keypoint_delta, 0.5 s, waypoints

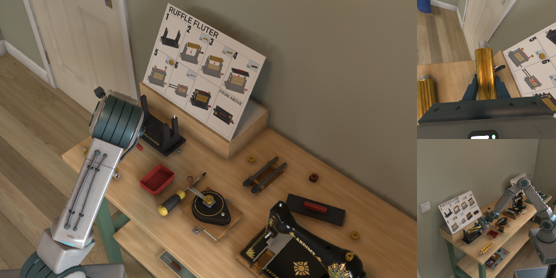R -267 1139 1110, -3 65 76, 74 -50 45, 37. Base. Camera 1305, 0 75 66, 100 0 0

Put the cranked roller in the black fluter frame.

R545464491586482517542464504 B500500500
